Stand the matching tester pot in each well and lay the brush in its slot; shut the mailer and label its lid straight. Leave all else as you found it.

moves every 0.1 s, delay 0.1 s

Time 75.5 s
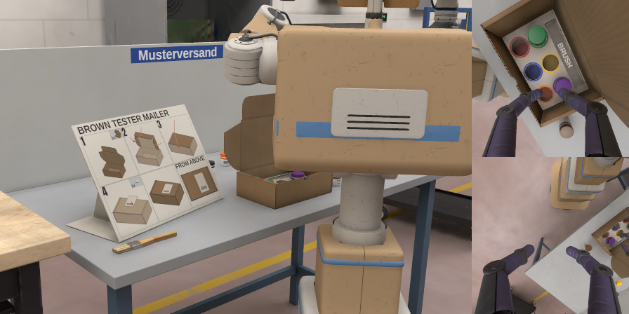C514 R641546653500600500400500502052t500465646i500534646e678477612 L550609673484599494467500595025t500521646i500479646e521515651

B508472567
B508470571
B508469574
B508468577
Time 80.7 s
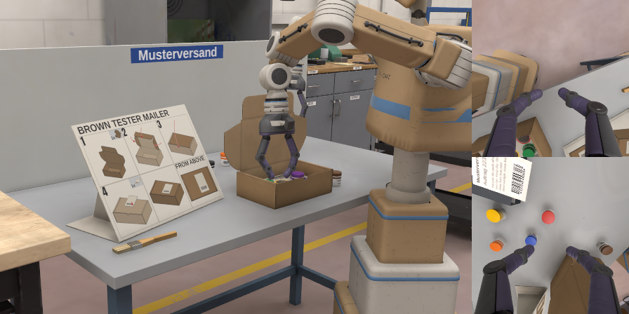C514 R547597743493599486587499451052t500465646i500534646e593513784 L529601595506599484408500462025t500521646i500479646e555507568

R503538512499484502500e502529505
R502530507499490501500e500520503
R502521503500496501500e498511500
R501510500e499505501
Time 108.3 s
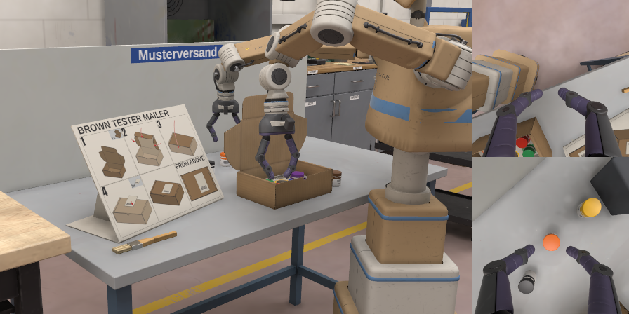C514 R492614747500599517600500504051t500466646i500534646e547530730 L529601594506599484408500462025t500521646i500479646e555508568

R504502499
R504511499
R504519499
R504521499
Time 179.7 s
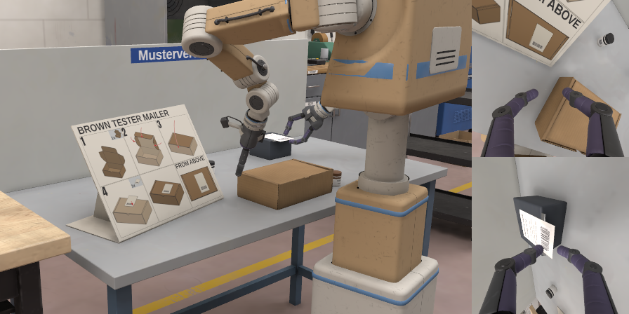C514 R551617770435568532548571448021t500480646i500519647e631526732 L506609639479588543518461590039t500528646i500472647e484516578

R496500503
hold
hold
Rt500506500i500495500
hold
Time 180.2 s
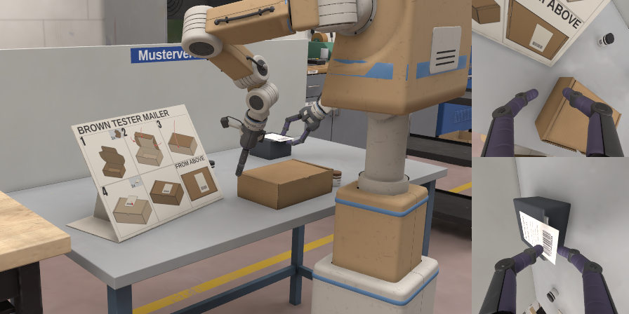C514 R549618772435568533548571448021t500480646i500519647e628527731 L506609639479588543518461590039t500528646i500472647e484516578

Rt500506500i500495500
Rt500506500i500495500
Rt500506500i500495500
Rt500506500i500495500
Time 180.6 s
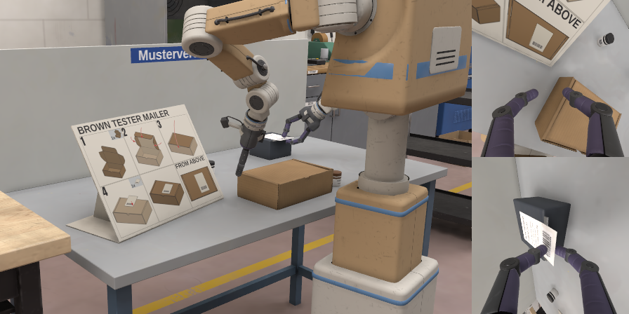C514 R549618772435568533548571448009t500488646i500513647e628527731 L506609639479588543518461590039t500528646i500472647e484516578

Rt500505500i500494500
Rt500501500i500494500
Rt500503499i500497499
Rt500512494i500484492
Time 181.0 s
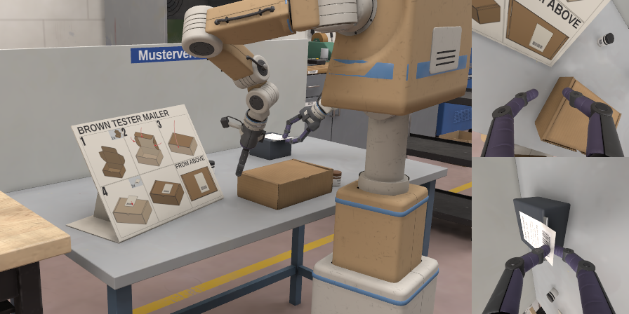C514 R549618772435568533548571448002t500492647i500510648e628527731 L506609639479588543518461590039t500528646i500472647e484516578

Rt500522488i500471483
Rt500527483i500463475
hold
hold
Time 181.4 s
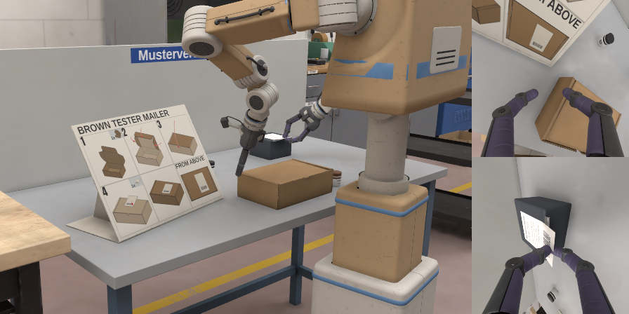C514 R549618772434568533548571448000t500494646i500507646e628527731 L506609639479588543518461590039t500528646i500472647e484516578

hold
R499494500
R497487502
R496481504t500524485i500466477
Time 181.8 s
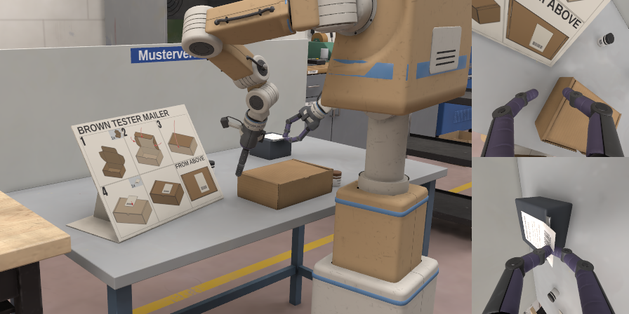C514 R548617772434568533548571448000t500495645i500507646e628527732 L506609639479588543518461590039t500528646i500472647e484516578

R496478504
R495475505t500519489i500474484
R495473505t500520489
R496469503t500515493i500481490
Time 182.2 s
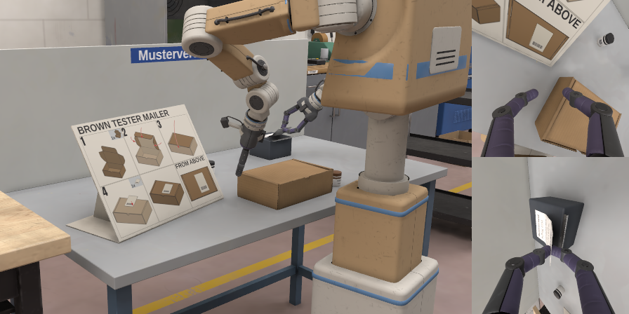C514 R546609775435568533548571448000t500495645i500506645e629521734 L506609639479588543518461590039t500528646i500472647e484516578

R497467501t500512495i500486494
R498466500
R500471499t500512494i500486493
R500482499
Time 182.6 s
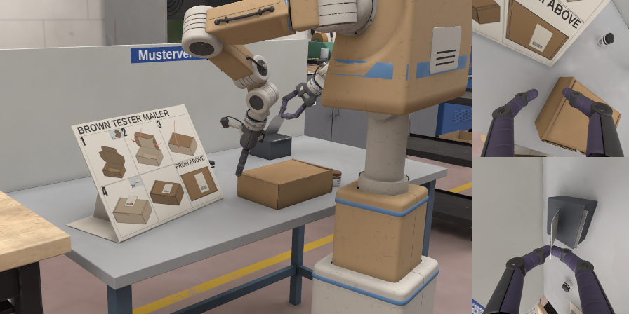C514 R545595776435568533548571448000t500495646i500506646e633513736 L506609639479588543518461590039t500528646i500472647e484516578

hold
hold
R500498498
B500500499
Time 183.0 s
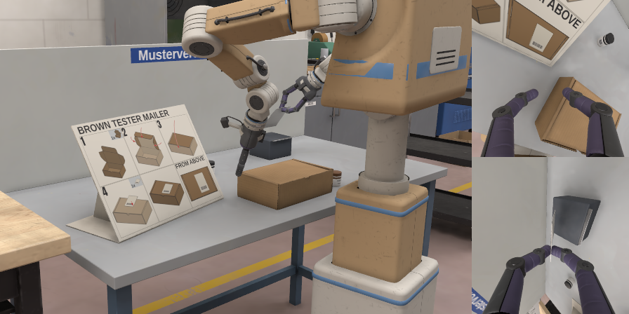C514 R545591776435568533548571448000t500495646i500506646e634511736 L506609639479588543518461590039t500528646i500472647e484516578

B494501489
B484502472
B475504456
B471505450
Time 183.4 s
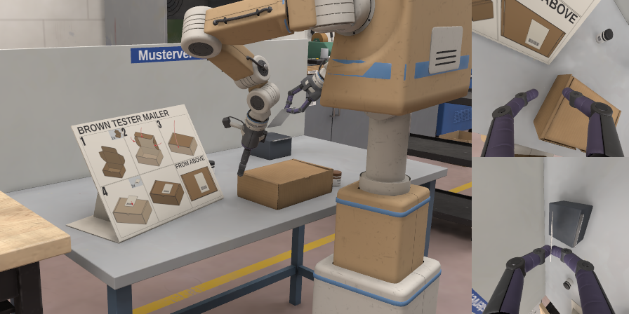C514 R553592776436569535546570446000t500495646i500506646e643511732 L509610640481588543522461589039t500528646i500472647e485516581

B472505453
B480503466
B491501484
hold
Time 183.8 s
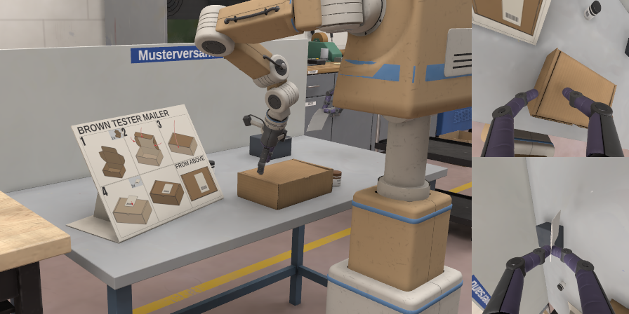C514 R585591771441568543538571441000t500495646i500506646e665511717 L523609642486588546534461586039t500528646i500472647e490516587

hold
hold
hold
hold
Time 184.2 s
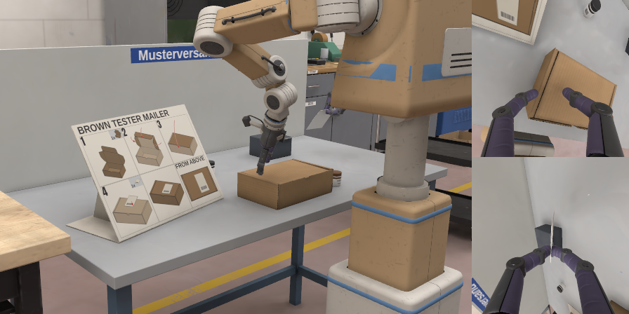C514 R585592772442568544538571440000t500495646i500506646e667511716 L522609643487588546534461586039t500528646i500472647e490516587

hold
hold
hold
hold
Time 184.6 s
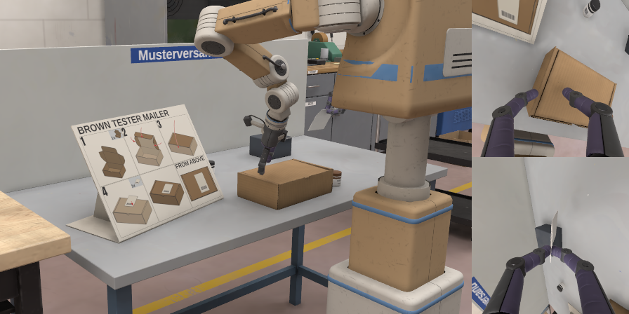C514 R585591772441568544538571440000t500495646i500506646e667511716 L523609643487588546534461585039t500528646i500472647e490516587

R496498486 L500498503497494496500
R490497473 L499497508494488493500
R485497463 L499496510492486491500
R481498455 L498496510492485490500
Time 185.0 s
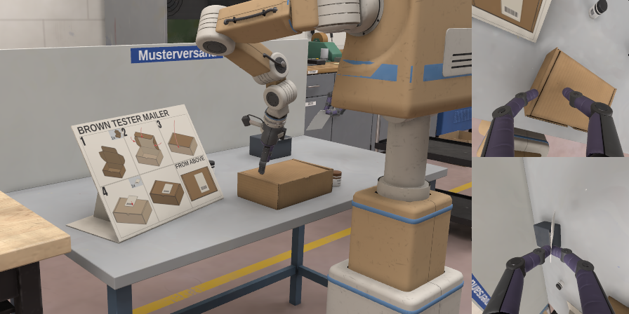C514 R583591766441568544538571440000t500495646i500506646e667511716 L523609645488590541524463590039t500528646i500472647e492515590

R480499452 L498497510493486490500
R479498449 L498497510494485490500
R480498449e483503502 L499497510495485490500
R481498452t500513493i500486494e478503502 L498497509495486490500
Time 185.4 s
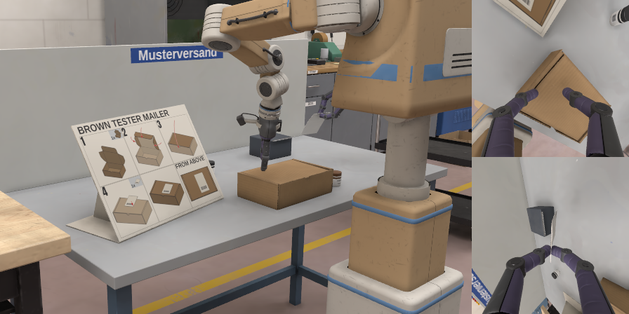C514 R575591746441568544538571440000t500495646i500506646e665512716 L522608650495596529498471596039t500528646i500472647e494514594

R480498451500498500500e476505501 L498497509496486489500
R480499451500497500500e473506500 L498497509497486488500
R480498450500496500500 L498497510497486488500
R480498450500495500500 L498497510497485488500
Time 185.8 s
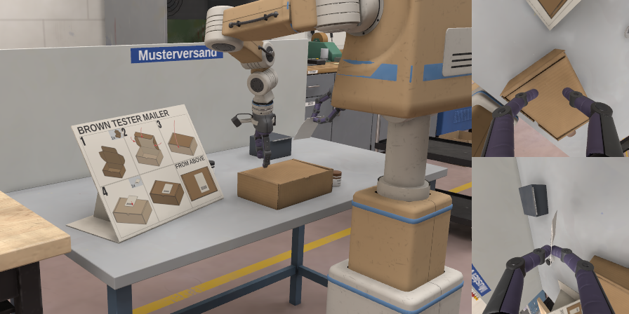C514 R567591725441568543539571441000t500495646i500507646e656514717 L521608654505597522473480594039t500528646i500472647e495515595

R480498452500495500500 L498497509499486489500
R480498452500496500500 L498497508500486489500
R480498452500496500500 L498497508500485488500
R480499451500495500500 L498497509500486488500
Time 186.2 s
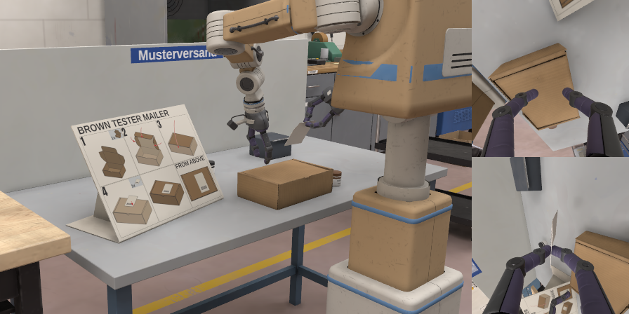C514 R558590704438568538543571444000t500495646i500507646e642518714 L521607659518596522450489586039t500528646i500472647e496517595

R481499452500495499500e461518482 L498497508501487488500
R481498452500496499500 L499497508502487489500
R482498455500496500500t500514492i500484492 L499498504501492494500
R485499461500497500500t500513493i500486494
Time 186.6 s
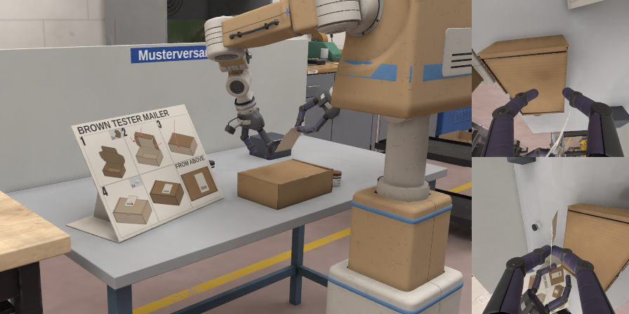C514 R550590682435568534547571447000t500495646i500507646e626527706 L520606663530591528432499573039t500528646i500472647e495521593

R491502474500498500500
R496505486501499500500
R500503494
hold
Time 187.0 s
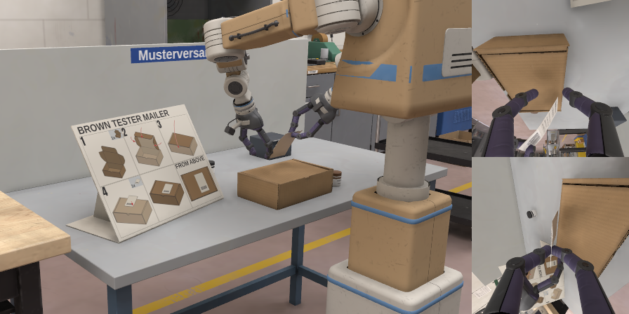C514 R545592670434568532549571449000t500495646i500507646e618534698 L520606664530591529431500572039t500528646i500472647e495521593

hold
hold
hold
hold
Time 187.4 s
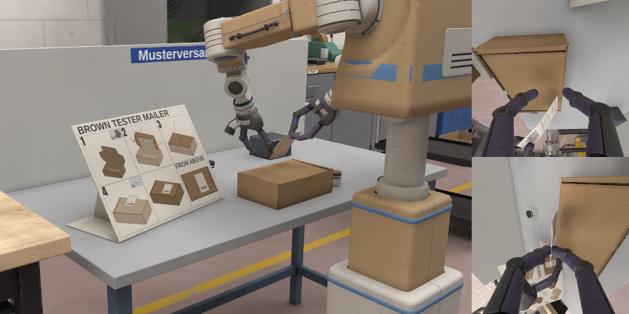C514 R545592670434568532549571449000t500495646i500507646e618534698 L520606664530591529431500572039t500528646i500472647e495521593

R502497499
R503497499
hold
hold
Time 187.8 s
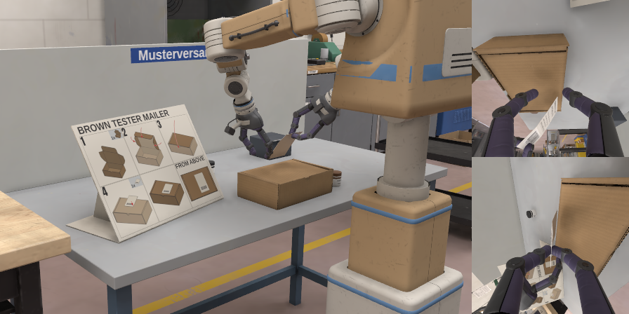C514 R545592670434568531549571449000t500495646i500507646e618534698 L520606664530591529431500572039t500528646i500472647e495521593

R503505497
R505512494
R504513495
R504511497
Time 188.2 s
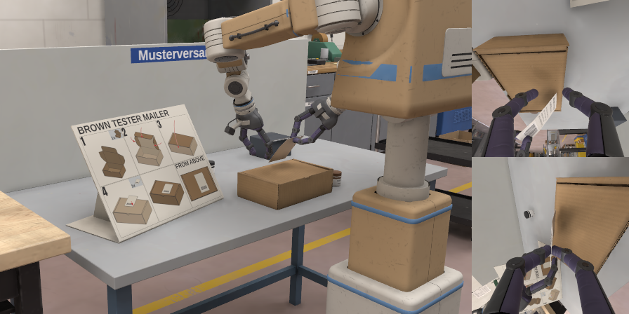C514 R546596669434568532549571449000t500495646i500507646e617533698 L520606664530591529431500572039t500528646i500472647e495521593

R505510496
R508510492 L503499499
R509511491 L508502500501500500500
R509512491 L514504502
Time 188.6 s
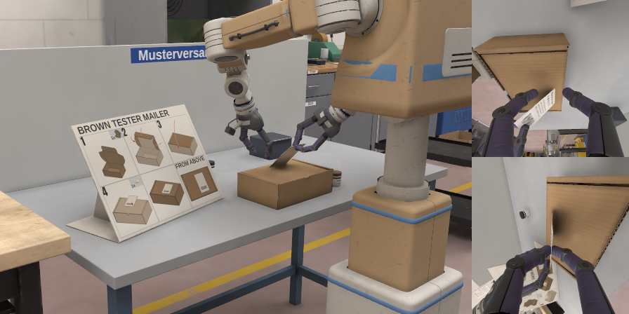C514 R549601667434568532549571449000t500495646i500507646e615531698 L520606664530591529431500572039t500528646i500472647e496521593

R507512492 L516505503501500501500
R506513493 L517506504
R505514494 L517506504501500501500
R505514496 L515505503501500501500
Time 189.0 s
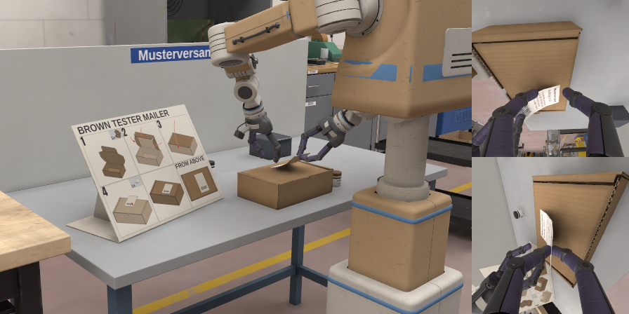C514 R551608664434568532549571449000t500495646i500507646e611530695 L527609666529591530431498572039t500528646i500472647e498524594

R504514497 L510502501501500501500
R503514497
R502508498t500514492i500484492
Rt500513493i500486494
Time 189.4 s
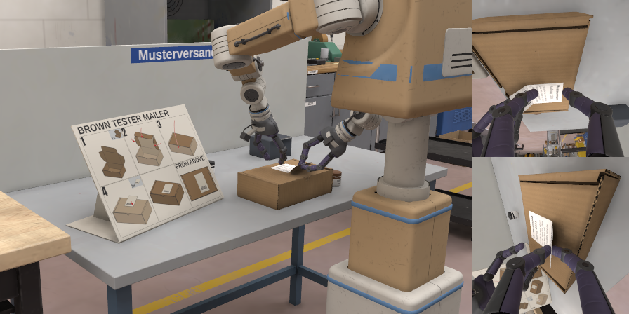C514 R552614663434568532549571449000t500495646i500507646e606529691 L530611667528591531431497572039t500528646i500472647e500525595

hold
hold
hold
hold
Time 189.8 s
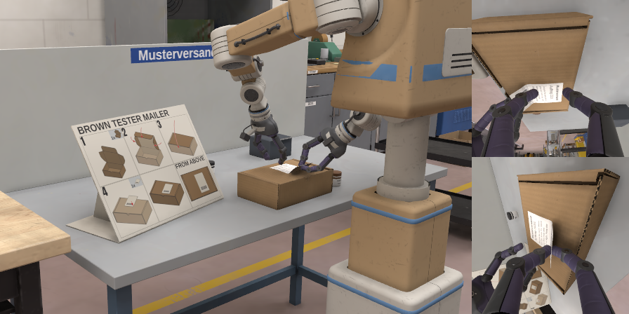C514 R552614663434568532549571449000t500495646i500507646e606529691 L530611667528591531431497572039t500528646i500472647e499525595

R501500499
hold
hold
hold
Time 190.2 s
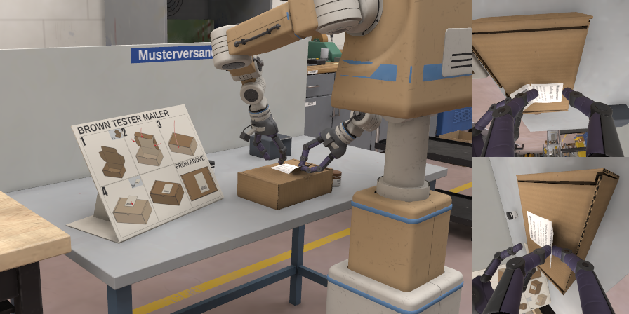C514 R552615663434568532549571449000t500495646i500507646e606529690 L530611667528591531431497572039t500528646i500472647e499525595

L509503503
L516507506
L516509506
L512509505
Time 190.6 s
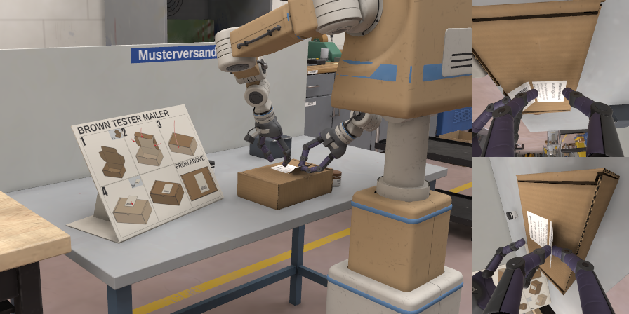C514 R552615663434568532549571449000t500495646i500507646e606530690 L534613669529591531431497572039t500528646i500472647e502527597

L507510503
Rt500510495i500489495 L504510501
R500497500t500503499i500496499 L502506499
R499496501t500499500i500501500 Lt500501500
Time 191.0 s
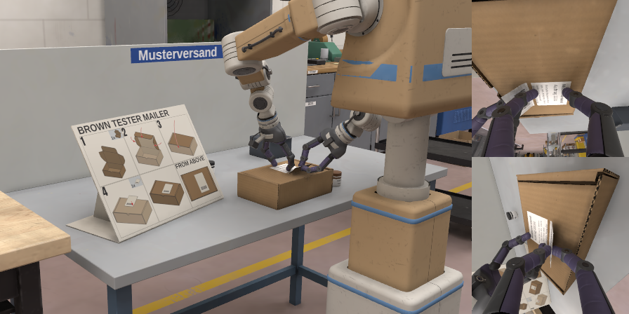C514 R552615663434568532549571449000t500495646i500507646e606529690 L536617670528591531431497572039t500528646i500472646e506529600

R499495501t500497500i500503500
R499495501t500495500i500505500
R499496501t500491500i500508500 Li500499501
R500496500i500508499
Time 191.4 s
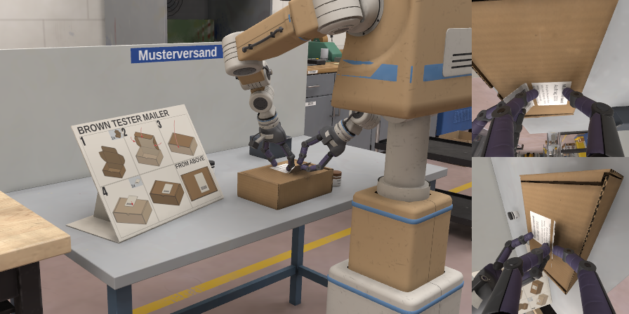C514 R552613663434568532549571449004t500491646i500511647e606529691 L536617670529591531431497572039t500528646i500472646e506529600

R500495500i500507500
R501494499i500504499
R502493498 Lt500501501
R503493497i500499499
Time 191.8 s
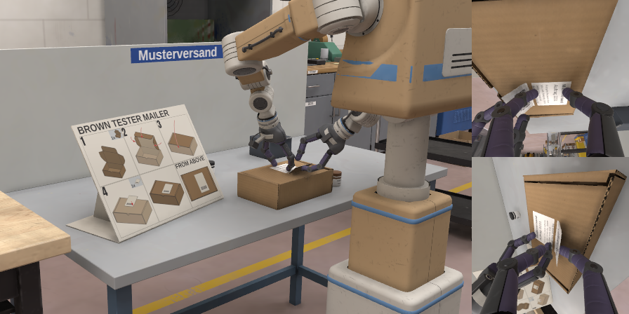C514 R551612664434568532549571449020t500485646i500521647e607529692 L536617670529591531431497572039t500528646i500472646e506529600

R503492496i500496498
R504492496i500494498
R504492496i500492497
R503492497i500490497 Lt500503501i500500502
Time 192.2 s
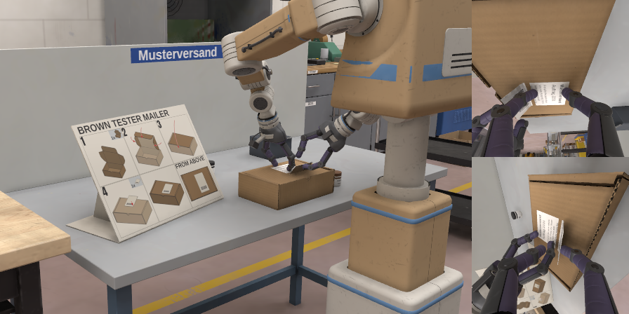C514 R552610664434568532549571450022t500485646i500524648e609530693 L537617670529590531431497572039t500527646i500471646e506529600

R503491496i500488496
R504489495i500486495
R505487494i500485494 Li500501501
R504487495i500483493
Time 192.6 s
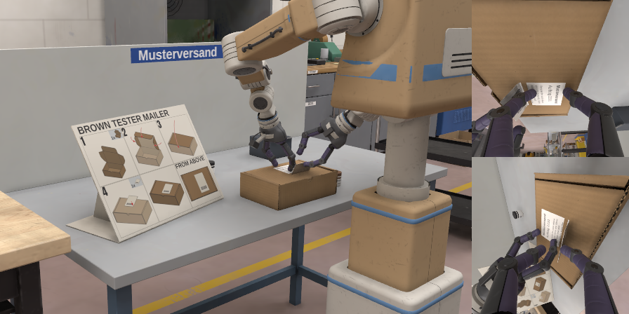C514 R552607663434568532549571450023t500485646i500525649e611531695 L537616670530590531431498572044t500529647i500469647e506529600

R503490497i500482493 Lt500500499i500504501
Ri500481492 Lt500499499
R502496498i500481492 Li500503502
Ri500491496
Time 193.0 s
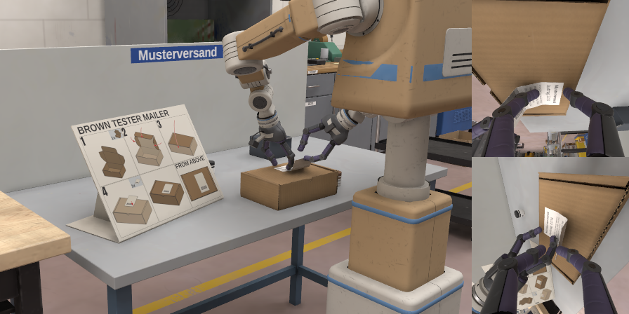C514 R553604662434568532549571450010t500485646i500511644e614534696 L536617670529591531431498572038t500529645i500474647e506529600

Ri500505503 Lt500500501
Ri500509505 Li500498501
R502498501 L500503498
R511494505 L500498498i500497501
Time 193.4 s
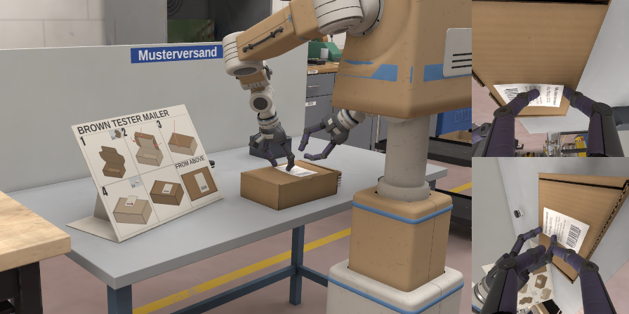C514 R553604662434568532549571449011t500485646i500513646e615534696 L536617670529591531431497572038t500529646i500474647e506529600

R522489510 L501492498t500503500i500493501
R533483515 L505487498t500512500i500484500
R541479519 L508486497500501500500t500511500i500488499
R544478521 L513490495500503500500t500507500i500493499
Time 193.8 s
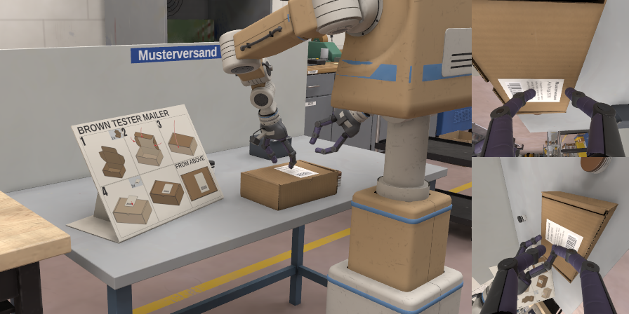C514 R564599668434568531549571449013t500485646i500514646e622532702 L537613670528591531431497572054t500536646i500465647e505528599

R544478521 L517494493500503500500
R538481518 L518497492500503500500
R528486514 L516499492500504500500
R517492508 L511502494
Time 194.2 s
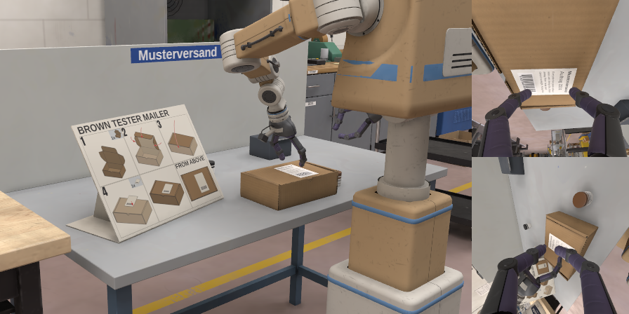C514 R581590676433568531549571449013t500485646i500514646e630519711 L544612668530591530434497575062t500539646i500461647e504528599

L504506497
L501508498
L500509498
L500508499
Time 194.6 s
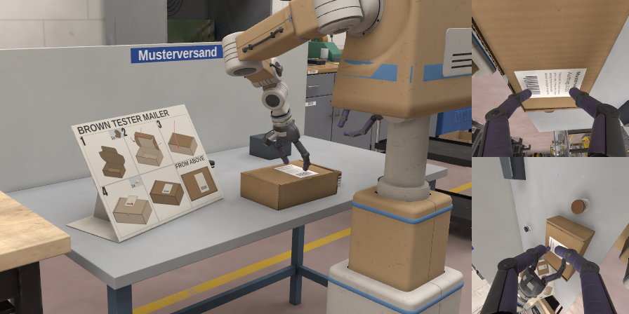C514 R584589678434568531549571449013t500485646i500514646e632517712 L546615667530591529435497576062t500539646i500461647e506529600

L501508499
hold
L500503498
hold
